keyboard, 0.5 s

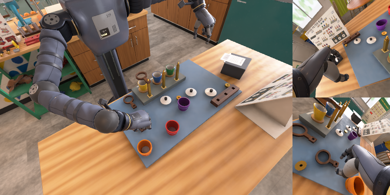R -77 539 271, 1 100 1, 82 -2 58, 21, tips 15 22 124, 15 72 125, 7 44 74, -10 40 66, -21 39 59. L 257 394 695, 0 100 0, -62 0 79, 41, tips 15 -8 124, 15 -85 126, 7 -44 74, -10 -41 66, -21 -39 59. Base. Camera 589, -8 78 62, 99 10 0

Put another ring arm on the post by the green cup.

R> f23 w1 e1 x6 thumb 0 7 0 index 0 -8 0 L> x1
